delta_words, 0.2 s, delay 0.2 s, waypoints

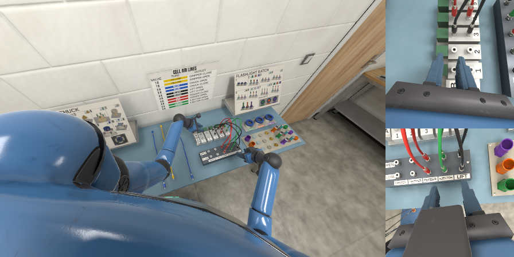R 305 736 333, -22 81 54, 92 -1 39, 45. L 61 772 543, 64 73 23, 19 13 -97, 26. Base. Head 22 55. Camera 1733, 0 82 57, 100 0 0

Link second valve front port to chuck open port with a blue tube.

R left 25 up 14 near 34 tipleft 1 L left 29 down 5 near 2 tipaway 4 cw 5 tipleft 7 B500500500 E495500
